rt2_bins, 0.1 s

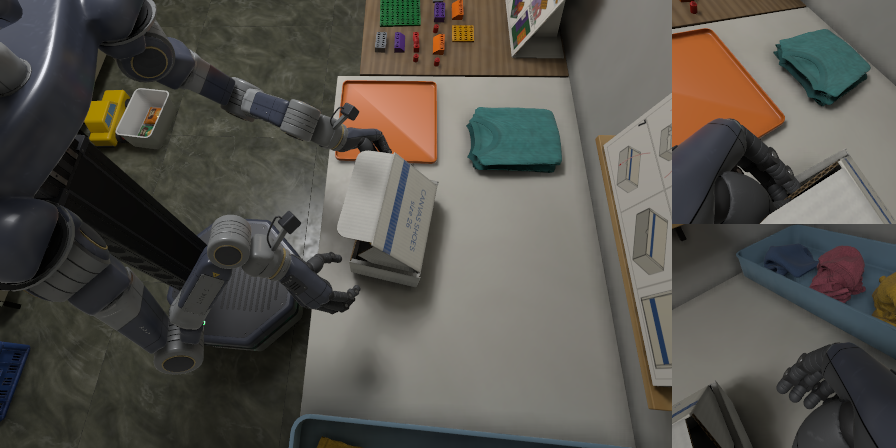R 486 -149 168, 52 43 -73, 52 -84 -13, 53, tips 15 13 124, 21 81 126, 4 81 125, -13 81 122, -28 84 109. L 561 121 117, 58 -53 -62, -45 -84 30, 1, tips 15 -37 125, 21 -53 126, 4 -53 126, -12 -48 121, -28 -49 109. Base. Camera 547 -346 901, -11 38 -92, 99 9 -8

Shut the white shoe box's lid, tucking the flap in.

0 131 129 141 122 130 140 114 128 128 128 128 128 128 128 128 128 128 128 128 128 128 128 128 128 128 128 128 128 255 128 128 128 128 128 128 128 128 128 128 128 128 128 128 128 128 128 128
